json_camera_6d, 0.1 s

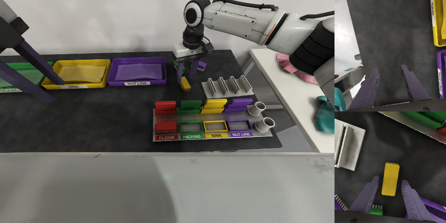R 87 -158 560, 0 50 86, -95 27 -16, 52. L -311 -61 315, 0 50 87, -1 -87 50, 50. Base. Head 0 60. Camera 463, 0 -50 -87
{"right": {"position": [0.087, -0.158, 0.560], "rotation": [0.309, 0.822, -0.479, -0.951, 0.266, -0.156], "gripper": 0.052}, "left": {"position": [-0.311, -0.061, 0.315], "rotation": [-1.000, 0.011, -0.009, -0.014, -0.866, 0.499], "gripper": 0.050}, "base": [0.000, 0.000, 0.000], "head": [0.000, 1.045]}

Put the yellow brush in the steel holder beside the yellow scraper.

{"right": {"position": [0.087, -0.149, 0.575], "rotation": [0.309, 0.822, -0.478, -0.951, 0.267, -0.157], "gripper": 0.052}, "left": {"position": [-0.311, -0.061, 0.315], "rotation": [-1.000, 0.011, -0.009, -0.014, -0.866, 0.499], "gripper": 0.050}, "base": [0.000, 0.000, 0.000], "head": [0.000, 1.045]}
